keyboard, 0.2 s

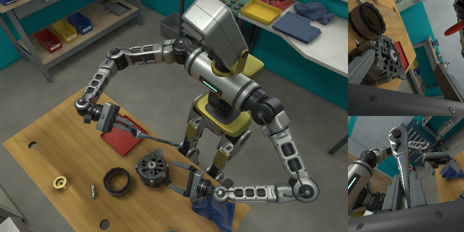R -169 786 503, 91 8 -41, -37 61 -70, 13. L -2 975 387, -88 17 44, 16 -77 62, 99. Base. Camera 1176, 0 82 58, 100 0 0

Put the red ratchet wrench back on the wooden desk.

R> a3 f3 s3 i4 e5 l5 x13 L> d5 r12 i4 q2 l1
